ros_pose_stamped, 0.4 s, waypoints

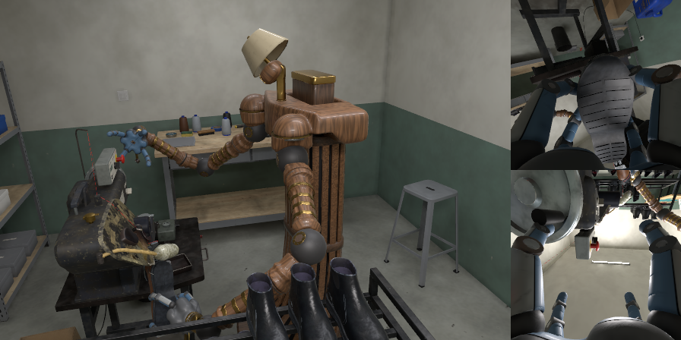R 699 -250 1277, 19 98 -1, -71 14 70, 195, tips 0 -107 180, 110 0 179, 0 110 179, -110 0 179. L 633 357 826, 41 -87 -29, 77 50 -40, 96, tips 0 78 178, 37 -8 177, 1 -37 178, -76 13 179. Base. Camera 634 1615 1823, -26 -90 -36, -96 29 -4
right_pose: {position: {x: 0.6988, y: -0.2502, z: 1.2770}, orientation: {x: -0.215, y: 0.677, z: 0.620, w: 0.334}}
right_gripper: {position: 0.1954}
right_thumb: {thumb_x: 0.0000, thumb_y: -0.1071, thumb_z: 0.1797}
right_index: {index_x: 0.1100, index_y: 0.0002, index_z: 0.1789}
right_middle: {middle_x: 0.0000, middle_y: 0.1099, middle_z: 0.1785}
right_ring: {ring_x: -0.1100, ring_y: 0.0002, ring_z: 0.1788}
left_pose: {position: {x: 0.6333, y: 0.3571, z: 0.8264}, orientation: {x: 0.274, y: 0.755, z: -0.421, w: 0.422}}
left_gripper: {position: 0.0956}
left_thumb: {thumb_x: 0.0000, thumb_y: 0.0777, thumb_z: 0.1779}
left_index: {index_x: 0.0373, index_y: -0.0081, index_z: 0.1775}
left_middle: {middle_x: 0.0013, middle_y: -0.0374, middle_z: 0.1781}
left_ring: {ring_x: -0.0762, ring_y: 0.0135, ring_z: 0.1785}
base: {forward: 0.0000, left: 0.0000, turn_left: 0.000}

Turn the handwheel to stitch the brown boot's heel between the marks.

right_pose: {position: {x: 0.6888, y: -0.2494, z: 1.1950}, orientation: {x: -0.211, y: 0.676, z: 0.626, w: 0.327}}
right_thumb: {thumb_x: 0.0000, thumb_y: -0.1091, thumb_z: 0.1789}
left_pose: {position: {x: 0.6310, y: 0.3573, z: 0.8254}, orientation: {x: 0.291, y: 0.750, z: -0.412, w: 0.427}}
left_gripper: {position: 0.0809}
left_thumb: {thumb_x: 0.0010, thumb_y: 0.0428, thumb_z: 0.1722}
left_index: {index_x: 0.0008, index_y: 0.0202, index_z: 0.1543}
left_middle: {middle_x: 0.0013, middle_y: 0.0043, middle_z: 0.1549}
left_ring: {ring_x: -0.0374, ring_y: -0.0232, ring_z: 0.1695}
base: {forward: 0.0001, left: 0.0001, turn_left: 0.000}
